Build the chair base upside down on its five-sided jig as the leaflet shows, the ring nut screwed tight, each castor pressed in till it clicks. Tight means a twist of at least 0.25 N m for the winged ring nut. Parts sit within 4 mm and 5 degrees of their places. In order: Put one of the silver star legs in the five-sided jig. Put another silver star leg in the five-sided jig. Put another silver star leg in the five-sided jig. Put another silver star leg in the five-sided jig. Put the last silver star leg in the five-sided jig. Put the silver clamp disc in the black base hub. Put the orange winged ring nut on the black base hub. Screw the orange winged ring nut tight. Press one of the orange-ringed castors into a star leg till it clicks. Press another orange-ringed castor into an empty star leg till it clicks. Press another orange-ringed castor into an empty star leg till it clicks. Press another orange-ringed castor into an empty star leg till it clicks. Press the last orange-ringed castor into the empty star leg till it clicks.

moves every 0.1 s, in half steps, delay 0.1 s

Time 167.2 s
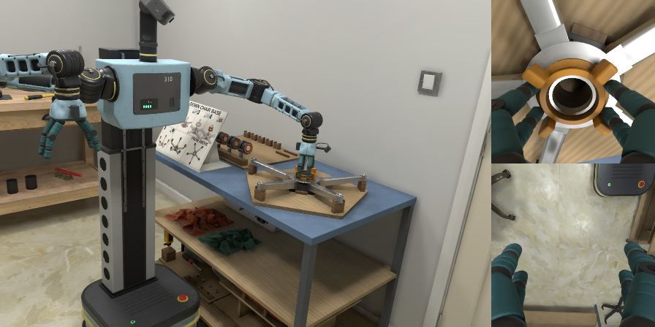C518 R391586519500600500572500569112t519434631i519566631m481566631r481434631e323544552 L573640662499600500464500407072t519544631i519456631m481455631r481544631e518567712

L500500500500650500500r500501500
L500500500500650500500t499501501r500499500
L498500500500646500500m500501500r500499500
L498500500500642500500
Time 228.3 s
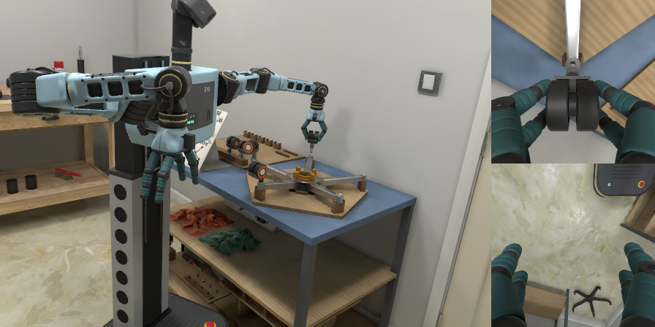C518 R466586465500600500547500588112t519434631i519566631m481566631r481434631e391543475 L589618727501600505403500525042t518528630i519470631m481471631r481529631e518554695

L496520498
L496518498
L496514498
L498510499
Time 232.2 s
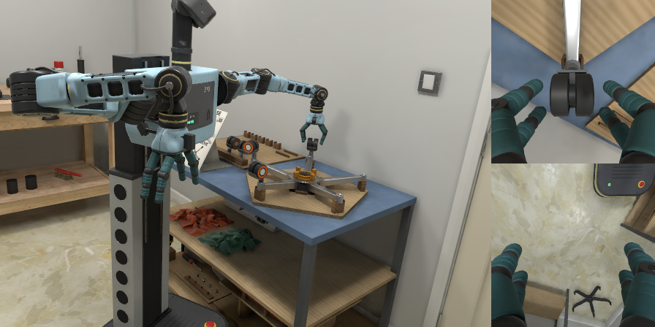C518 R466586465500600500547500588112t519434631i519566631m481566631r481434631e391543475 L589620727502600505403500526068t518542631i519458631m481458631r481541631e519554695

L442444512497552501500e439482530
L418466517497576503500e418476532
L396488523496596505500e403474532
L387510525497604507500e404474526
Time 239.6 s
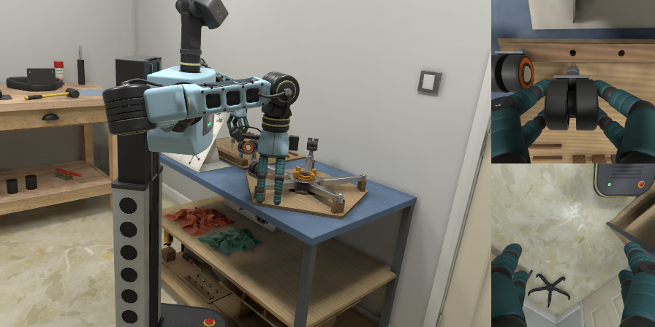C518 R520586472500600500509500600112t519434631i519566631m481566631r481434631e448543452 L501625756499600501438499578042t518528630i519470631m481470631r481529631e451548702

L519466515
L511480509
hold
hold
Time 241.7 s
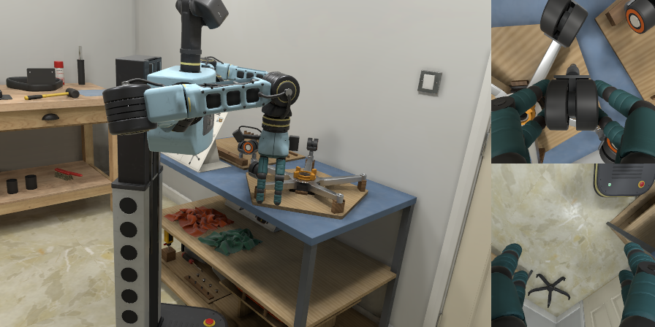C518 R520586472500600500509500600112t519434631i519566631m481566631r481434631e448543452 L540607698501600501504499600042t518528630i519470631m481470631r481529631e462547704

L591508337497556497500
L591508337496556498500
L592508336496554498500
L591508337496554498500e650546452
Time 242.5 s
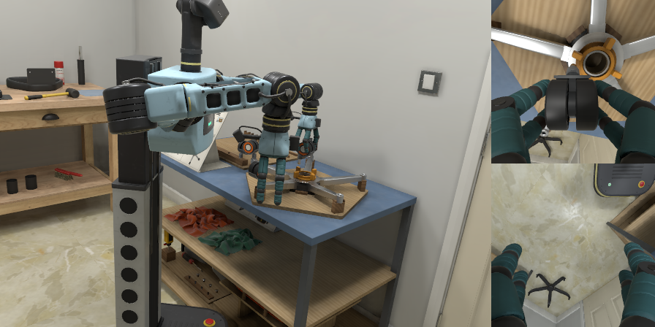C518 R520586472500600500509500600112t519434631i519566631m481566631r481434631e447543452 L571611647501600497560501580042t518528630i519470631m481470631r481529631e505561695

L591508340497554497500
L588506342497552497500
L585506348499550496500
L576508362499546496500
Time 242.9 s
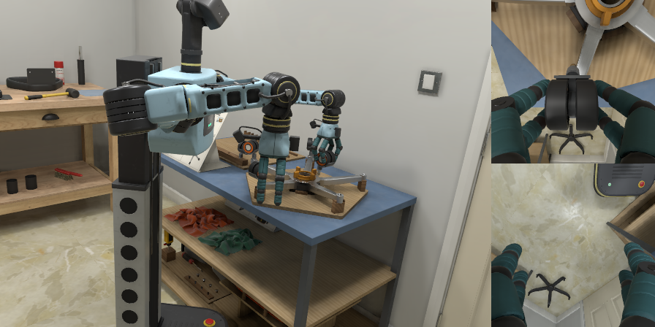C518 R520586472500600500509500600112t519434631i519566631m481566631r481434631e447544452 L586612622500600496581503559042t518528630i519470631m481470631r481529631e526564677

L567510382499540496500
L550514411499532496500
L536518436497522497500
L521518464499514496500
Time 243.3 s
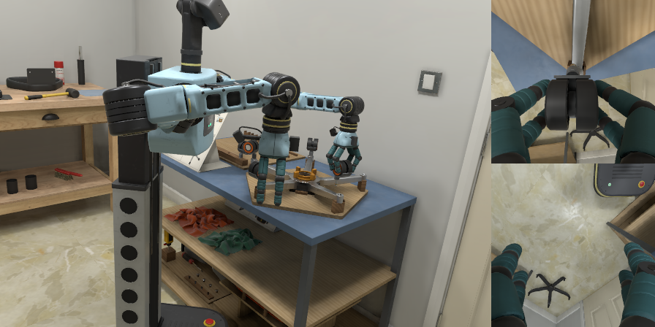C518 R520586472500600500509500600112t519434631i519566631m481566631r481434631e447543452 L596614603499600496591503540042t518528630i519470631m481470631r481529631e536564656

L512516483
hold
hold
L499500501
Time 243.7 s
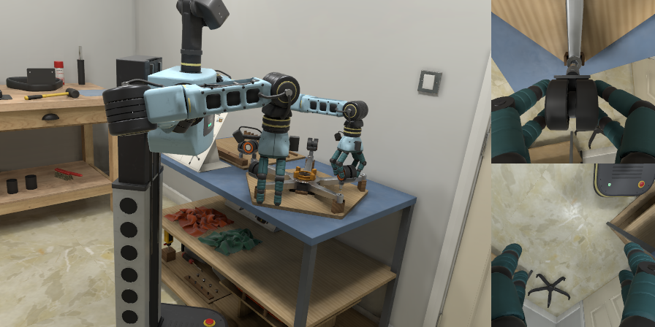C518 R520586472500600500509500600112t519434631i519566631m481566631r481434631e447543452 L599617600500600495593502536042t518528630i519470631m481470631r481529631e538564650

hold
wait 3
L497498506
hold
hold
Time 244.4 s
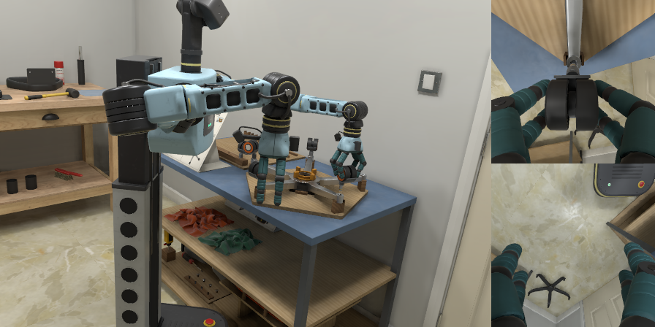C518 R520586472500600500509500600112t519434631i519566631m481566631r481434631e447543452 L599617600501600495593501536042t518528630i519470631m481470631r481529631e538565650

hold
L497498503
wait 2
L497500503
L498502504499500501500
L498508504
L500512503
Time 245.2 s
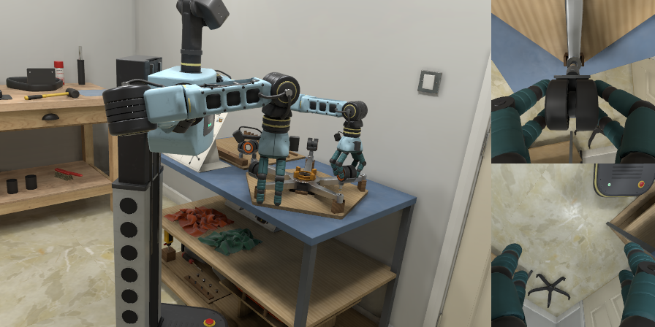C518 R520586472500600500509500600112t519434631i519566631m481566631r481434631e447543452 L598617600501600495593501536042t518528630i519470631m481470631r481529631e537565650

L499516501
L499518501
L497520503
L497518503
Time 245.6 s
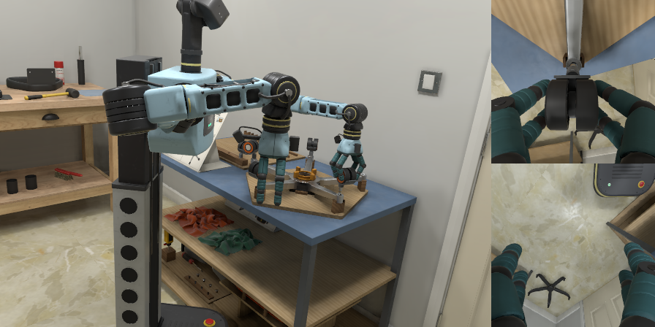C518 R520586472500600500509500600112t519434631i519566631m481566631r481434631e447543452 L599620600500600495593502536042t518528630i519470631m481470631r481529631e537566650

L497514503
L497510503
L497508503
hold
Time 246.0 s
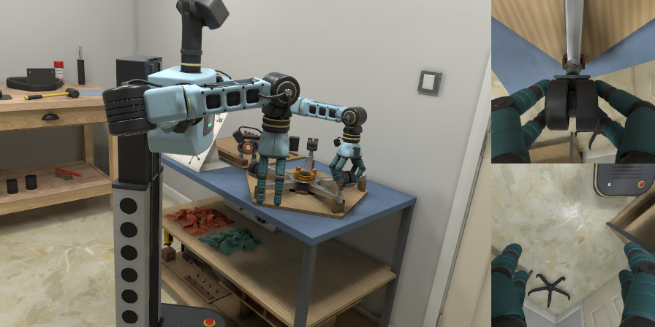C518 R520586472500600500509500600112t519434631i519566631m481566631r481434631e447543452 L599623600500600495593502536042t518528630i519470631m481470631r481529631e537567650

hold
hold
L497502503
L497506503
L497512503
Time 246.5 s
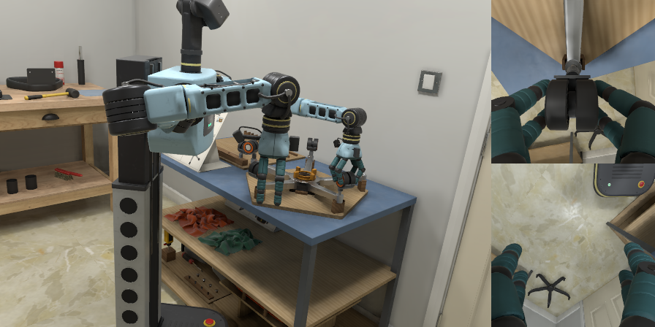C518 R520586472500600500509500600112t519434631i519566631m481566631r481434631e447543452 L599623600500600494593502536042t518528630i519470631m481470631r481529631e537567650

L497516503
L497518503
L499518501
L499514501
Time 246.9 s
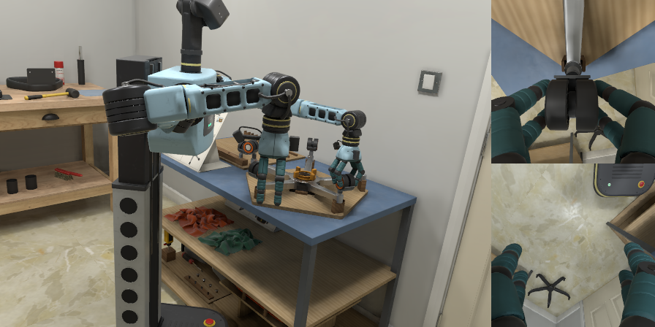C518 R520586472500600500509500600112t519434631i519566631m481566631r481434631e447543452 L599626600500600494593502536042t518528630i519470631m481470631r481529631e537568650

L497512503
hold
hold
L497504503
L497500503
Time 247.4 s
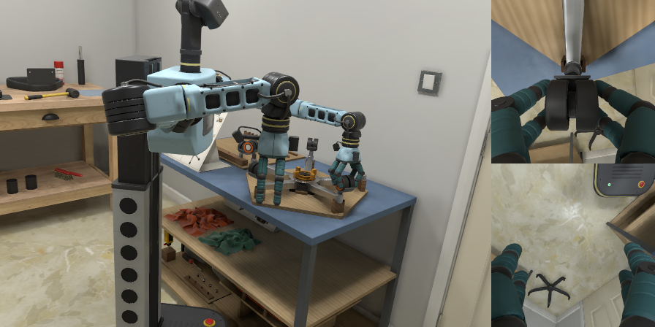C518 R520586472500600500509500600112t519434631i519566631m481566631r481434631e447543452 L599626600500600494593502536042t518528630i519470631m481470631r481529631e537569649

L497494503
L497490503
L497488503
Li501544479m501543478r501458479
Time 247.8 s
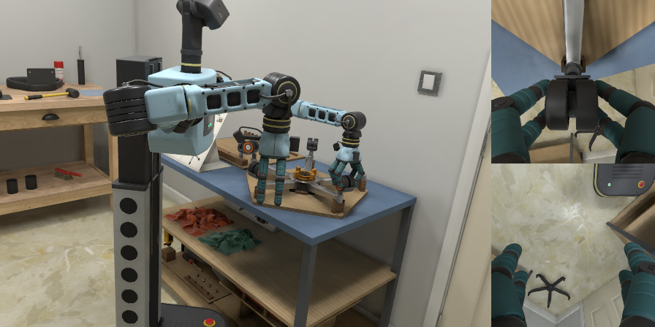C518 R520586472499600500509500600112t519434631i519566631m481566631r481434631e447544452 L599626600500600494593502536042t518528630i519470631m481470631r481529631e537568649

Li501544479m501543478r501458479
Li501544479m501543478r501458479
Li501544479m501543478r501458479
Li501544479m501543478r501458479
Lt500475491i501540483m501539482r501462483
L497492503t500477493i502536486m502536485r502465486
L497494503t500488497i501520495m501520495r501481495
Lt500499500i500501500m500501500r500499500
Lt500502500i500498500m500498500r500502500
L497492503t500504500i500496500m500496500r500504500
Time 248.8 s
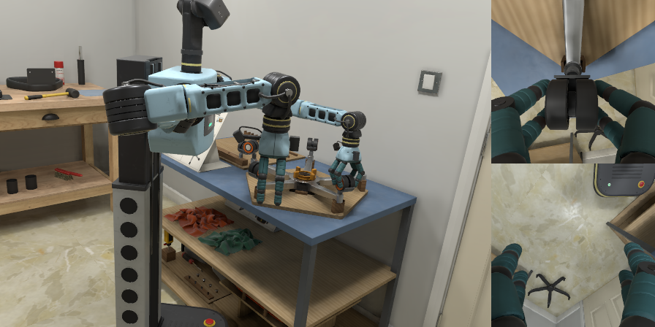C518 R520586472500600500509500600112t519434631i519566631m481566631r481434631e447543452 L599626600500600494593502536044t518529630i519469631m481469631r481529631e537568650

L497482503t500512500i500489500m500489500r500511500
L497470503t500513500i500488499m500488499r500512499
L496452507t500509501i500493500m500492500r500509500
L491438514500496500500t500503500
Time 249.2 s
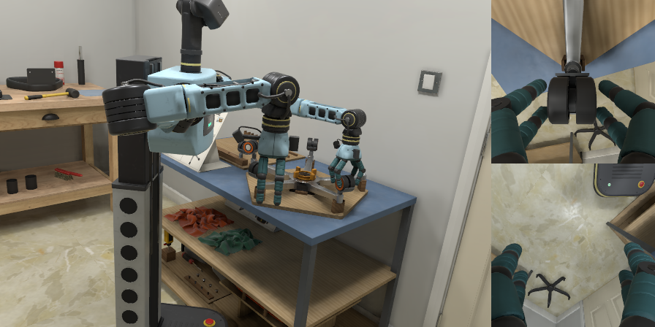C518 R520586472500600500509500600112t519434631i519566631m481566631r481434631e447543452 L599624600500600494593502536062t518539631i519460631m481461631r481538631e537567650

L479432533500488500500
L463440557501478501500
L447458589501466501500m500501500
L430476616501456501500
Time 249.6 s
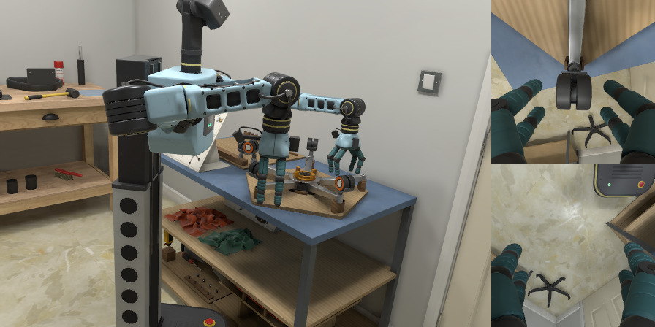C518 R520586472500600500509500600112t519434631i519566631m481566631r481434631e447543452 L596614604501600495591501541068t518542631i519457631m481457631r481542631e536564656

L418490638501448501500
L410496649503444503500
L405498656503442503500
L404500657501440504500
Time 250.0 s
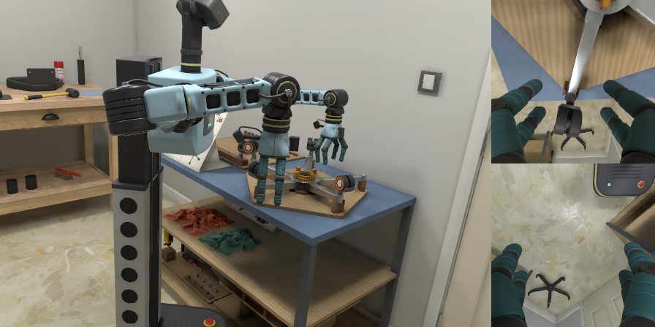C518 R520586472500600500509500600112t519434631i519566631m481566631r481434631e447543452 L585611623503600496578500563068t518542631i519458631m481458631r481542631e526564676

L404500654501440504500
L404502654501440504500
L404500654501440504500
L405500656501440504500
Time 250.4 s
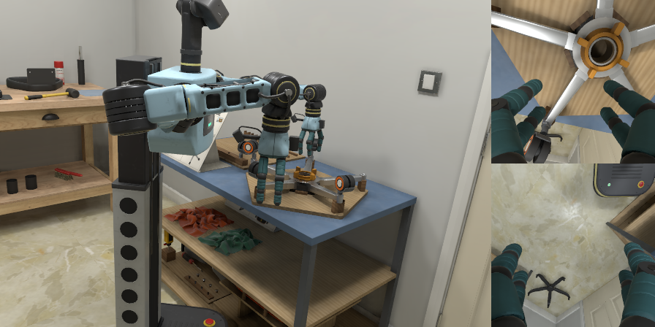C518 R520586472500600500509500600112t519434631i519566631m481566631r481434631e447543452 L570611648504600497553500585068t518542631i519458631m481458631r481542631e507562695

L404500657503440506500
L405500656504440504500
L405500656503440503500
L404500654503438503500
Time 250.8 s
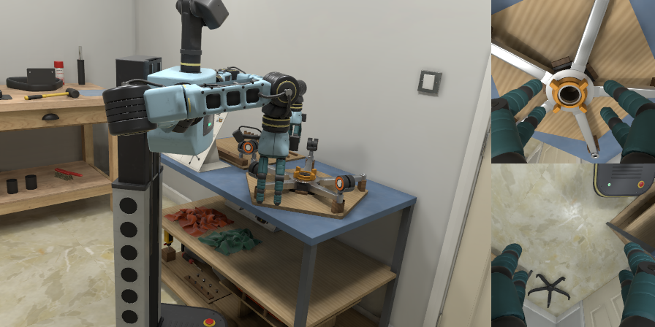C518 R520586472500600500509500600112t519434631i519566631m481566631r481434631e447544452 L556611672503600499523500597068t518542631i519458631m481458631r481542631e484555704

L404498654501440504500e385460498
L405498653501440504500e396468492
L408500653501440504500e411476488
L407504652503440503500
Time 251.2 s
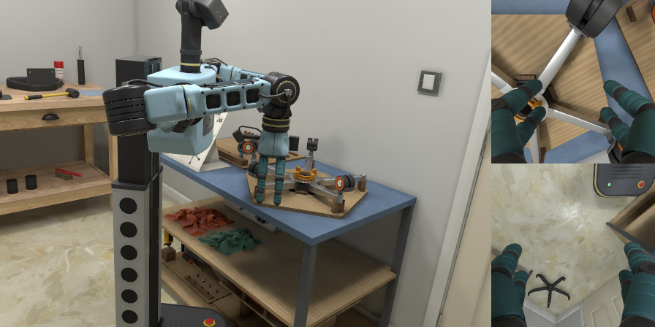C518 R520586472500600500509500600112t519434631i519566631m481566631r481434631e448544452 L541611697501600500490500600068t518542631i519458631m481458631r481542631e464548704

L408514648503442503500
L413524641503446503500
L422534627501452501500
L433542610501458501500
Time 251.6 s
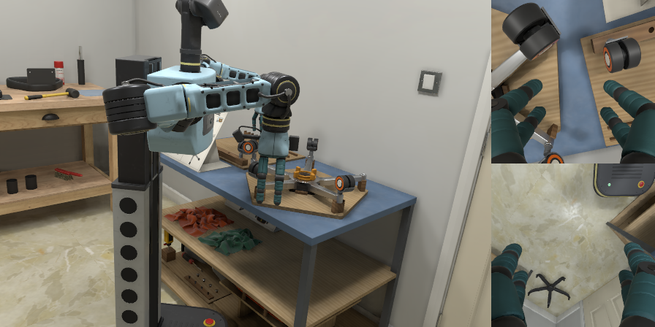C518 R520586472500600500509500600112t519434631i519566631m481566631r481434631e448543452 L526613720500600500459500591068t518542631i519458631m481458631r481542631e453544702

L445546588501466501500e499508501
L461544564503474503500e501512501
L475538540501484501500
L485530522
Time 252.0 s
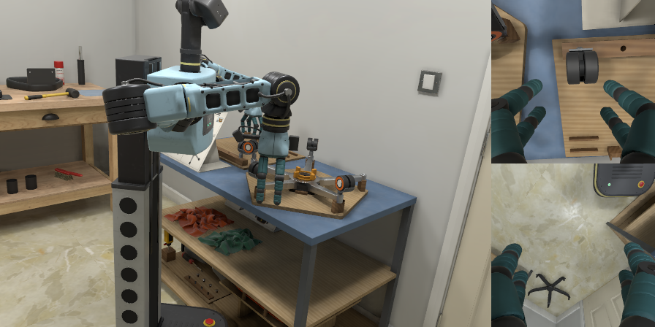C518 R520586472500600500509500600112t519434631i519566631m481566631r481434631e448543452 L517620736499600500441499581068t518542631i519458631m481458631r481542631e452545702

L493518510503496500500
hold
hold
hold
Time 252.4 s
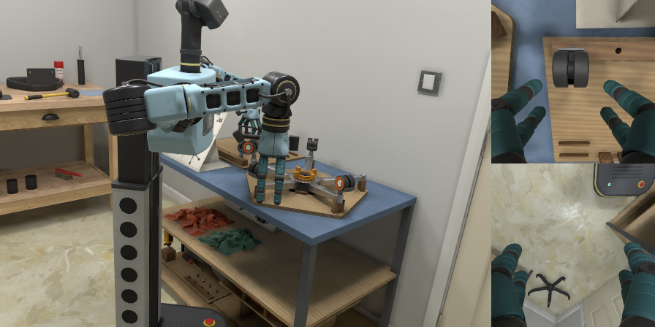C518 R520586472500600500509500600112t519434631i519566631m481566631r481434631e448544452 L515623739499600501438499578068t518542631i519458631m481458631r481542631e452546702

L499500499
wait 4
L499500496
hold
hold
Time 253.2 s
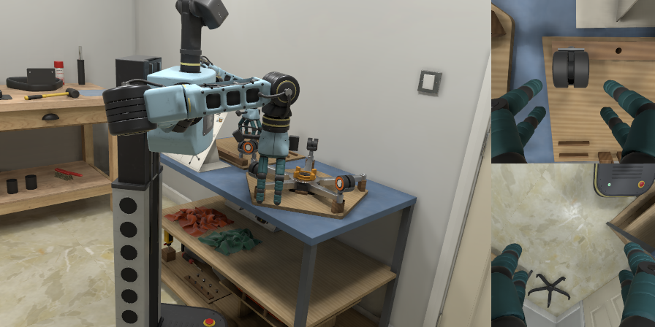C518 R520586472500600500509500600112t519434631i519566631m481566631r481434631e448544452 L515624739499600501438498578068t518542631i519458631m481458631r481542631e452546702

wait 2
L499502499
L499510499
L494522494
L490536490
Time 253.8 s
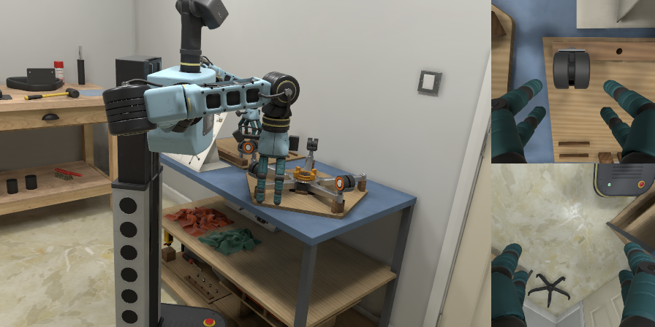C518 R520586472500600500509500600112t519434631i519566631m481566631r481434631e448544452 L515624739499600501438498578068t518542631i519458631m481458631r481542631e452546702

L485546484499500499500
L481550483
L479548484
L482542487
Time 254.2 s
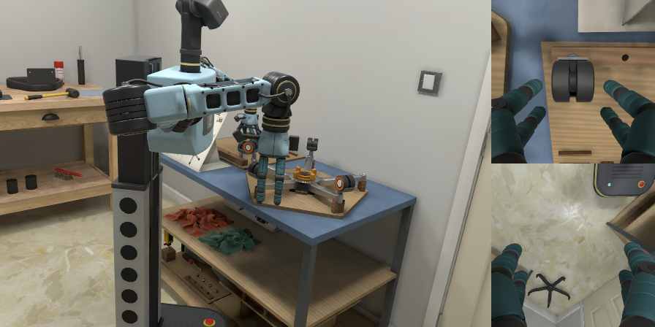C518 R520586472500600500509500600112t519434631i519566631m481566631r481434631e448544452 L513631737499600501438499578068t518542631i519458631m481458631r481542631e452546702

L486532491
L492520494
L494510497
L497504497
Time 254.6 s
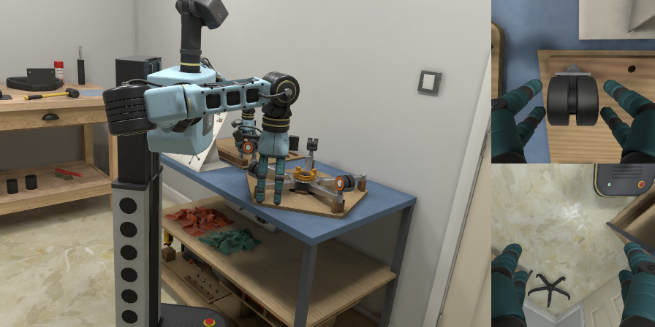C518 R520586472500600500509500600112t519434631i519566631m481566631r481434631e448544452 L511637735499600501438499578068t518542631i519458631m481458631r481542631e452546702

hold
hold
Lt500493500i500506500m500506500r500494500
Lt500487500i500512500m500512500r500488500
Lt500487500m500512500r500488500
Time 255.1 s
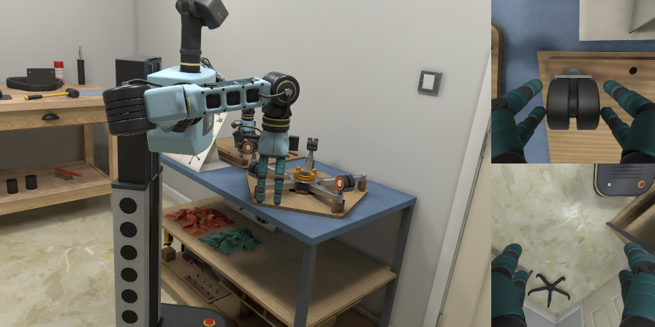C518 R520586472500600500509500600112t519434631i519566631m481566631r481434631e448544452 L511638735499600501438499578066t518541631i519458631m481459631r481542631e452546702

Lt500488500i500512500m500512500r500488500
Lt500495500i500505500m500505500r500495500
Lt500499500i500501500m500501500r500499500
Lt500489497i500518495m500518495r500483496
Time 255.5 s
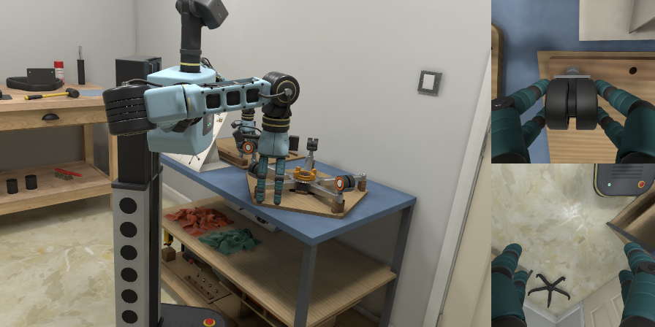C518 R520586472500600500509500600112t519434631i519566631m481566631r481434631e448544452 L511638735499600501438499578045t518529631i519468631m481469631r481530631e452546702

Lt500478493i500535487m500535487r500467488
Lt500469488i500546478m500545478r500456479
L499496499t500470488i500544479
L499490499
L500480500
L500472500
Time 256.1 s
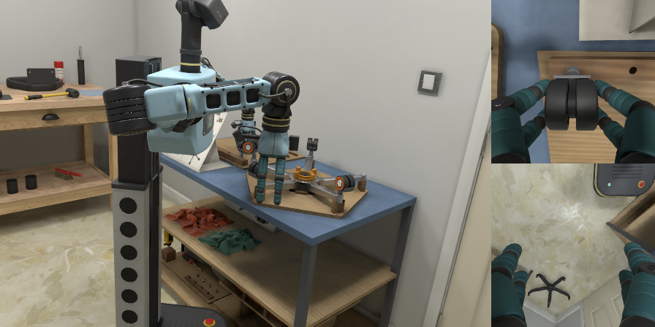C518 R520586472500600500509500600112t519434631i519566631m481566631r481434631e448544452 L511637735499600501438499578042t518528630i519469631m481470631r481529631e452546702

L503462503
L510454507e493502498
L518446513
L526442519
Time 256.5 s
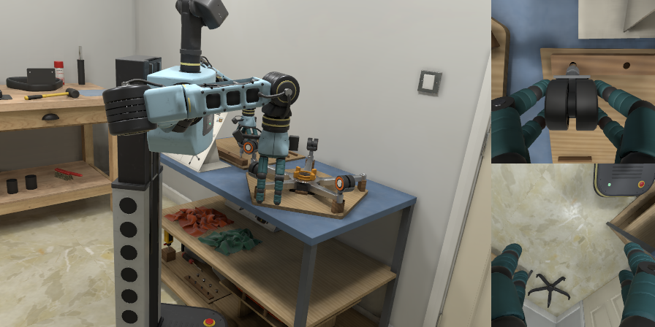C518 R520586472500600500509500600112t519434631i519566631m481566631r481434631e448544452 L512631736499600501438499578042t518528630i519469631m481470631r481529631e451545701

L530442523
L532448525
L526456522
L519468517
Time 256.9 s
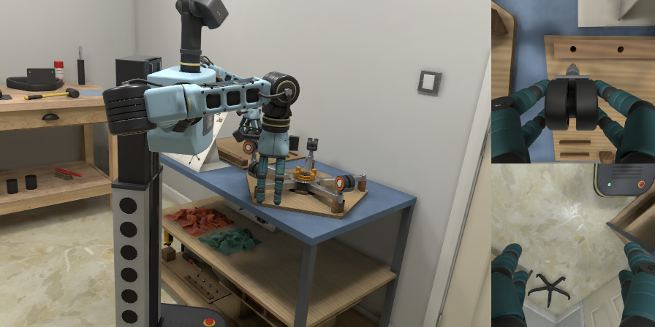C518 R520586472500600500509500600112t519434631i519566631m481566631r481434631e448544452 L516623739499600500438499578042t518528630i519469631m481470631r481529631e453546702

L511480509
hold
hold
hold
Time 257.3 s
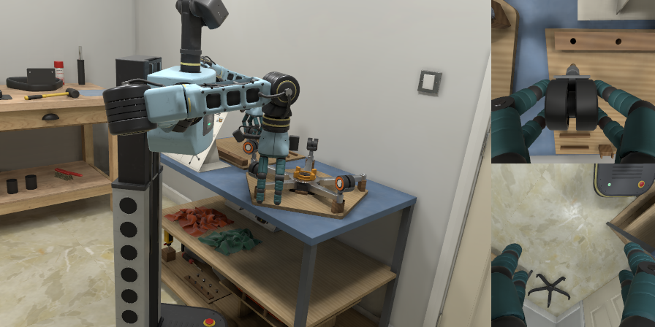C518 R520586472500600500509500600112t519434631i519566631m481566631r481434631e448544452 L519620741499600500438499578042t518528630i519469631m481470631r481529631e455546703

hold
B501499496
B504496482
B508492463
B512488447
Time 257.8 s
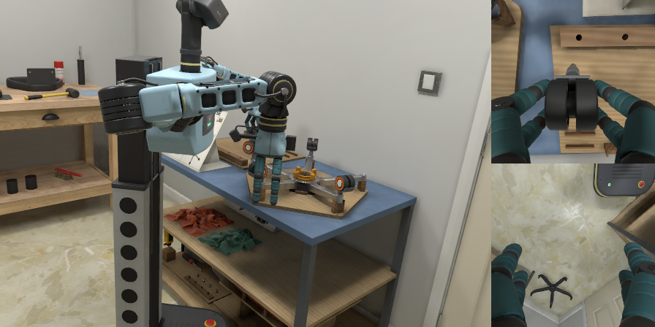C518 R517586470500600500512500599112t519434631i519566631m481566631r481434631e446544451 L524620738499600500440499580042t518528630i519469631m481470631r481529631e458546702

B514486438
B514485437
B512487444
B510490458
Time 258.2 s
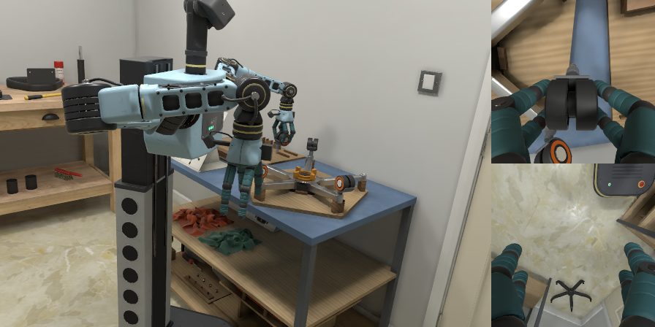C518 R503586452499600500529500596112t519434631i519566631m481566631r481434631e429543448 L556619715499600501455499589042t518528630i519469631m481470631r481529631e483546693

B505495476
B504498486
L497500505 B507501480
B513501463
